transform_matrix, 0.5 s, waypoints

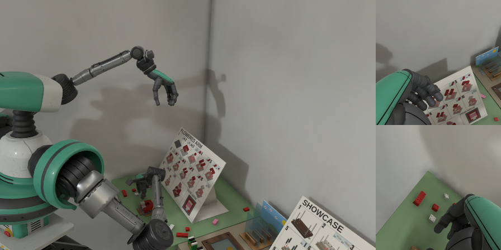R 438 -116 69, 7 15 -99, 49 86 16, 14, tips 15 27 124, 15 67 125, 6 44 73, -10 41 66, -22 39 59. L 509 -197 500, -27 -22 -94, -82 57 10, 45, tips 15 -17 124, 21 -77 125, 4 -77 125, -13 -77 122, -28 -80 109. Base. Camera -427 -862 878, 79 47 -38, 52 -85 3
right matrix: -0.868 0.491 0.075 0.438 0.497 0.855 0.146 -0.116 0.008 0.164 -0.986 0.069; gripper: 0.014; thumb: 0.015 0.027 0.124; index: 0.015 0.067 0.125; middle: 0.006 0.044 0.073; ring: -0.010 0.041 0.066; little: -0.022 0.039 0.059
left matrix: -0.507 -0.817 -0.274 0.509 -0.793 0.567 -0.222 -0.197 0.336 0.105 -0.936 0.500; gripper: 0.045; thumb: 0.015 -0.017 0.124; index: 0.021 -0.077 0.125; middle: 0.004 -0.077 0.125; ring: -0.013 -0.077 0.122; little: -0.028 -0.080 0.109
base: 0.000 0.000 0.000

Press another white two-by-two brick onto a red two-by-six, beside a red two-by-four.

right matrix: -0.868 0.492 0.075 0.436 0.497 0.855 0.146 -0.117 0.007 0.164 -0.987 0.051; thumb: 0.016 0.027 0.124; middle: 0.006 0.044 0.074; little: -0.021 0.039 0.059
left matrix: -0.507 -0.817 -0.274 0.509 -0.793 0.567 -0.222 -0.197 0.337 0.105 -0.936 0.500; index: 0.021 -0.078 0.125; little: -0.028 -0.079 0.109
